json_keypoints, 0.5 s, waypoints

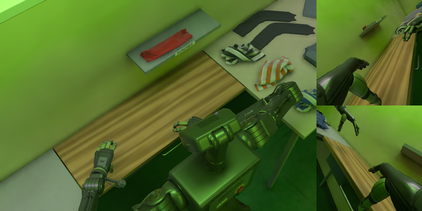R 330 -138 870, 43 30 -85, 70 49 53, 96, tips 15 -12 123, 23 101 126, 6 106 126, -10 40 67, -21 39 60. L 408 209 952, 33 -34 -88, -62 63 -47, 96, tips 15 12 123, 21 -106 124, 4 -106 125, -13 -107 122, -28 -104 103. Base. Camera -325 439 2433, 46 -31 -83, -62 -79 -5
{"right": {"points": [278.4, -174.6, 971.8, 289.6, -166.6, 839.3, 370.4, -110.0, 900.2], "thumb": [14.8, -12.4, 122.9], "index": [23.5, 101.5, 125.7], "middle": [6.4, 105.7, 125.6], "ring": [-10.0, 40.4, 66.7], "little": [-21.1, 38.9, 59.6]}, "left": {"points": [369.0, 249.6, 1058.1, 372.4, 245.5, 924.9, 444.0, 172.4, 979.5], "thumb": [15.0, 12.3, 122.9], "index": [21.2, -105.8, 124.2], "middle": [3.8, -106.2, 125.4], "ring": [-12.5, -106.9, 122.0], "little": [-28.3, -103.9, 102.5]}, "base": [0.0, 0.0, 0.000]}

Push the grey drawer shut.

{"done": true}
